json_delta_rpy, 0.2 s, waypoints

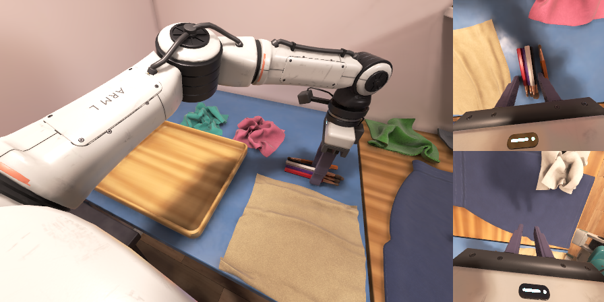R 476 -229 111, 0 0 -100, -99 -12 0, 30. L 555 17 18, 0 0 -100, 99 15 0, 52. Base. Head 32 42. Camera 141 44 398, 63 39 -67, 53 -85 0

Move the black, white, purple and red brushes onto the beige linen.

{"right": {"position": {"x": -0.3, "y": 0.3, "z": 0.0}}, "left": {"position": {"x": -1.2, "y": -0.4, "z": -0.3}}, "head": {"pan": 0.2, "tilt": 0.0}}
